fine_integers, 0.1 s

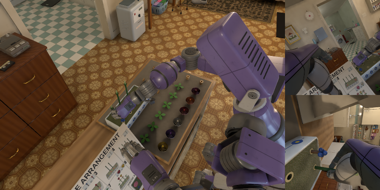R 635 139 118, 79 10 -61, -9 100 5, 0, tips 15 37 124, 16 56 125, 7 44 68, -10 41 61. L 343 350 352, 40 -26 -88, -83 29 -47, 96, tips 15 12 123, 21 -106 124, 4 -106 125, -13 -107 122. Base. Camera 223 503 909, 33 -52 -78, -88 -46 -7
63522,13942,11764,-701,22262,976,0,1484,3665,12409,1607,5588,12524,669,4404,6845,-981,4120,6091,34284,34991,35232,-16267,23678,-6811,9600,1503,1202,12307,2107,-10568,12423,398,-10622,12529,-1253,-10689,12155,0,0,0

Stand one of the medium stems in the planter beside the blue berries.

63490,13953,10750,-700,22254,983,0,1467,4091,12294,1706,5151,12467,666,4382,6900,-979,4074,6137,34301,34997,35223,-16267,23678,-6812,9600,1501,1199,12308,2111,-10566,12423,398,-10620,12530,-1255,-10691,12154,-3,-2,0
